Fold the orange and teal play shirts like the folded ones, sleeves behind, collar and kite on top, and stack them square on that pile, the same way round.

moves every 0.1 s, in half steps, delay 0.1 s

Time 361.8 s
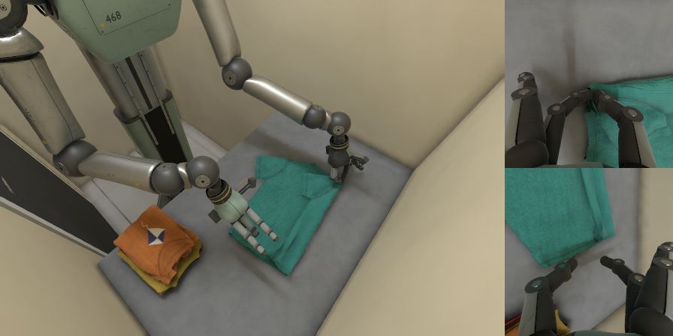C555 R495664313543587474556452433034t500473645i523600631m500525646r477600632e383622347 L579688369525593472425501434000t500514644i523414642m500499645r477413641e486615425

L495472507499500499500t500512500m500478501r500490493
L494468505497500497500t500514501i500484487m500476502r500489492
L491466508497502497500t500510501i500489491m500483502r500491492
L490466509497502497500
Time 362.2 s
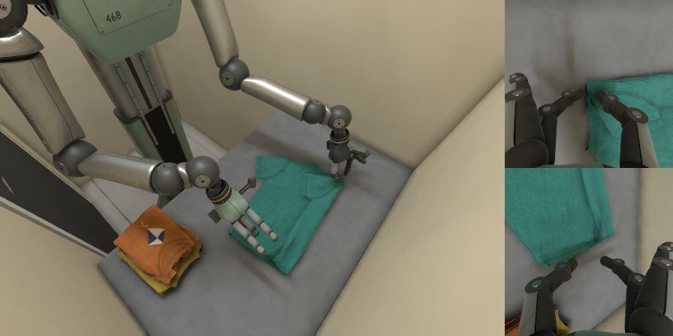C555 R495664313543587474556452433034t500473645i523600631m500525646r477600632e383622347 L578683370526592470425500434022t500522644i523405636m500482646r477403634e483616426

L488468508497504497500m500498500
L487472509499504499500r500498498
L484470512500506497500
L481470512499506496500r500498498
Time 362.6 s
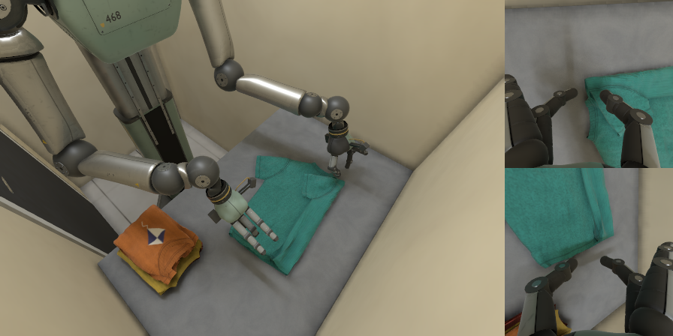C555 R495664313543587474556452433034t500473645i523600631m500525646r477600632e383622347 L576676372527591468423501436034t500526645i523397629m500475647r477402633e479618427

L475472511499506496500
L474474513500506497500e480512520
L474474513500506497500r500498498e483512526
L471476515499504499500e477510523
